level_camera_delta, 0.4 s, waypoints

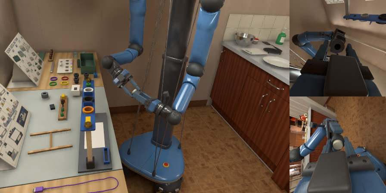R -3 586 1003, 71 48 -52, -67 68 -29, 41. L 14 593 992, -84 -25 48, -38 -36 -85, 60. Base. Camera 813, 4 52 85, 100 -8 0

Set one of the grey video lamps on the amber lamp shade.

R500500500500500500490 L500500500500500500441 B500500500
